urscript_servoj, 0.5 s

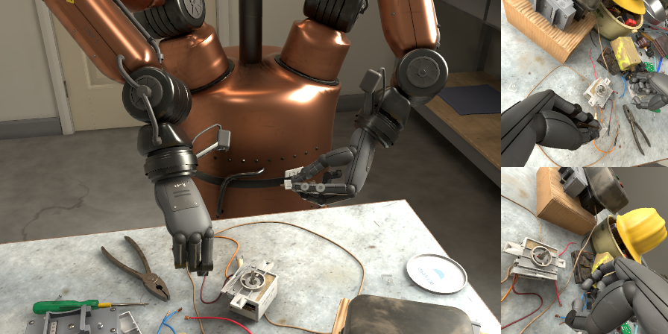R joints 30 48 37 99 -100 29 56, 591 -181 75, 3 -5 -100, 98 22 2, 8, tips 14 24 91, 15 53 92, 5 37 62, -8 34 55. L joints -29 49 -35 102 80 49 -8, 513 -26 131, -23 -92 -31, -69 -7 72, 0, tips 12 -34 105, 20 -43 106, 5 -43 105, -8 -36 48. Torso joints 14. Camera 1094 -199 519, -85 15 -51, 18 98 0
servoj([0.5270, 0.8304, 0.6421, 1.7348, -1.7466, 0.4985, 0.9826]) # right
rq_move(229) # right
set_thumb([0.014, 0.024, 0.091]) # right
set_index([0.015, 0.053, 0.092]) # right
set_middle([0.005, 0.037, 0.062]) # right
set_ring([-0.008, 0.034, 0.055]) # right
servoj([-0.4990, 0.8554, -0.6048, 1.7833, 1.3913, 0.8498, -0.1469]) # left
rq_move(255) # left
set_thumb([0.012, -0.034, 0.105]) # left
set_index([0.020, -0.043, 0.106]) # left
set_middle([0.005, -0.043, 0.105]) # left
set_ring([-0.008, -0.036, 0.048]) # left
set_torso([0.014])

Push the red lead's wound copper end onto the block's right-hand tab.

servoj([0.5287, 0.8979, 0.6140, 1.6615, -1.7741, 0.5051, 1.0594]) # right
rq_move(231) # right
set_thumb([0.015, 0.024, 0.090]) # right
set_index([0.014, 0.053, 0.092]) # right
set_middle([0.006, 0.037, 0.062]) # right
set_ring([-0.008, 0.034, 0.056]) # right
servoj([-0.5044, 0.8203, -0.6172, 1.7353, 1.2811, 0.8415, -0.3910]) # left
set_thumb([0.014, -0.042, 0.102]) # left
set_index([0.019, -0.040, 0.105]) # left
set_middle([0.005, -0.040, 0.103]) # left
